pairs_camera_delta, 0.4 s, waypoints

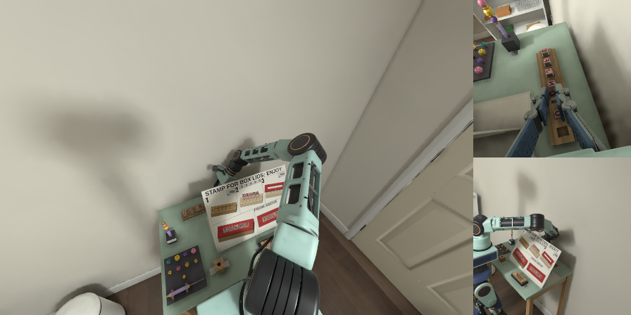R -145 214 858, -60 76 25, -43 -57 70, 14. Camera 785, 0 -77 -63

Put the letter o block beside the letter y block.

position x=+40 y=-107 z=-89 rotation rx=-0.3 ry=-0.2 rz=+0.3 grip=-5
